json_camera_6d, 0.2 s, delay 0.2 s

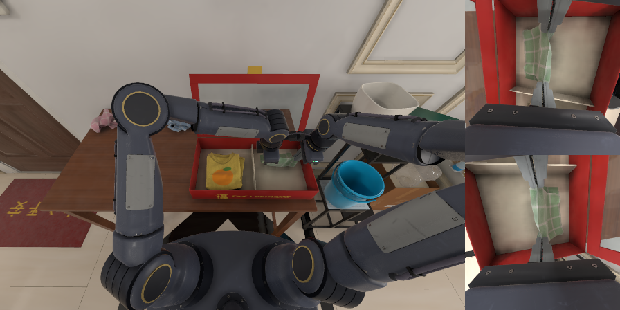R 251 9 672, -13 38 92, 1 -92 39, 2. L 138 8 672, 12 38 92, -1 92 -39, 2. Base. Head 0 54. Camera 651, 0 -58 -81
{"right": {"position": [0.251, 0.009, 0.672], "rotation": [-0.992, -0.057, -0.112, 0.009, -0.923, 0.385], "gripper": 0.002}, "left": {"position": [0.138, 0.008, 0.672], "rotation": [0.993, -0.041, -0.112, -0.005, 0.923, -0.385], "gripper": 0.002}, "base": [0.000, 0.000, 0.000], "head": [0.001, 0.948]}

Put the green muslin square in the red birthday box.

{"right": {"position": [0.251, 0.029, 0.670], "rotation": [-0.993, -0.051, -0.107, 0.007, -0.926, 0.379], "gripper": 0.000}, "left": {"position": [0.136, 0.029, 0.670], "rotation": [0.992, -0.045, -0.119, -0.003, 0.926, -0.378], "gripper": 0.000}, "base": [0.000, 0.000, 0.000], "head": [0.003, 0.948]}
